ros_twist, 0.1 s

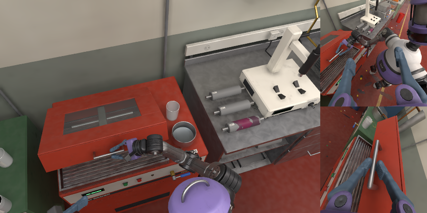R 519 -184 283, 78 39 -49, 62 -61 50, 11. L 356 78 592, -36 -80 -47, -90 18 40, 100. Camera 144 120 1314, 25 -50 -83, -88 -47 2

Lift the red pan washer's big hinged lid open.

right_twist: {linear: {x: 0.106, y: -0.102, z: 0.191}, angular: {x: -0.18, y: -0.25, z: 0.03}}
right_gripper: {position: 0.000}
left_twist: {linear: {x: 0.000, y: 0.000, z: 0.000}, angular: {x: 0.00, y: 0.00, z: 0.00}}
left_gripper: {position: 0.100}
